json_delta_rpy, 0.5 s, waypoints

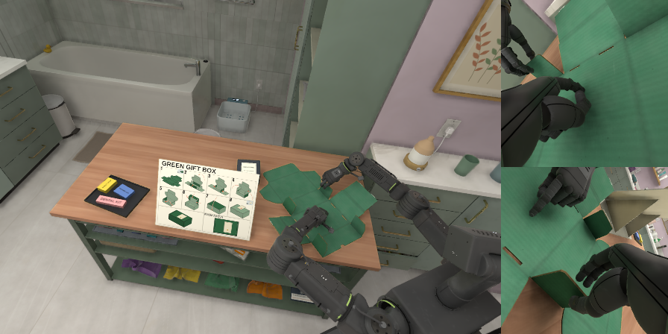R 687 -105 70, 27 2 -96, -10 99 0, 20, tips 13 24 105, 20 56 105, 5 57 105, -8 34 55, -18 33 50. L 543 12 3, 5 -7 -100, -56 83 -9, 0, tips 27 -65 79, 24 -95 101, 5 -34 54, -8 -32 49, -18 -31 46. Base. Camera 10 671 1074, 64 -32 -70, -38 -92 8

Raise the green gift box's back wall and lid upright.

{"right": {"position": {"x": 3.0, "y": 0.1, "z": -5.9}, "rotation": {"roll": -0.1, "pitch": 0.0, "yaw": 0.0}, "grip": 0.06, "thumb": {"thumb_x": 0.1, "thumb_y": 8.8, "thumb_z": 0.1}, "index": {"index_x": 0.0, "index_y": -7.5, "index_z": 0.0}, "middle": {"middle_x": 0.0, "middle_y": -8.5, "middle_z": 0.0}, "ring": {"ring_x": -0.1, "ring_y": 0.8, "ring_z": 0.4}, "little": {"little_x": 0.0, "little_y": 0.0, "little_z": -0.2}}, "left": {"position": {"x": 0.5, "y": -0.4, "z": -13.8}, "rotation": {"roll": 1.0, "pitch": 0.6, "yaw": -0.1}, "thumb": {"thumb_x": -0.4, "thumb_y": -0.8, "thumb_z": 0.2}, "index": {"index_x": -0.2, "index_y": 3.3, "index_z": 1.6}, "middle": {"middle_x": 0.0, "middle_y": 0.4, "middle_z": 0.3}, "ring": {"ring_x": 0.0, "ring_y": 0.0, "ring_z": -0.1}, "little": {"little_x": 0.2, "little_y": 0.0, "little_z": -0.1}}, "base": {"forward": 0.2, "left": -0.3, "turn_left": -0.1}}
